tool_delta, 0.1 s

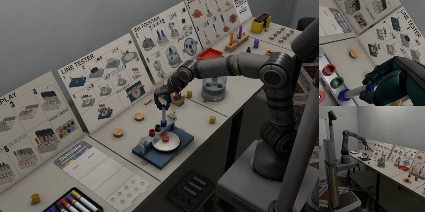R 9 906 1137, 6 100 2, -89 4 46, 9, tips 13 26 105, 21 47 106, 5 48 106. Base. Camera 1920, 0 62 78, 100 1 0

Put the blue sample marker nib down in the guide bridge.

R500501507500500500491t501505499i499497499m500498499
